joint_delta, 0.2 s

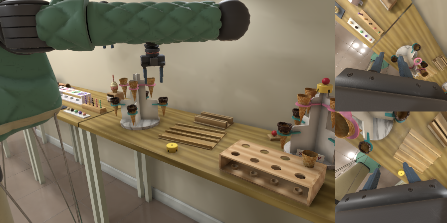R joints 90 37 -96 120 -93 84 22, 633 -50 284, -1 1 -100, 87 -50 -2, 64. L joints 110 70 -104 116 -82 91 85, 672 411 424, -1 0 -100, 64 -77 -1, 39. Torso joints 856. Base. Camera -132 -1004 555, 63 71 -33, 74 -67 -4

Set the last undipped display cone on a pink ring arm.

R493565492511489494448500 L498501499500498498499500 T503 B500500500
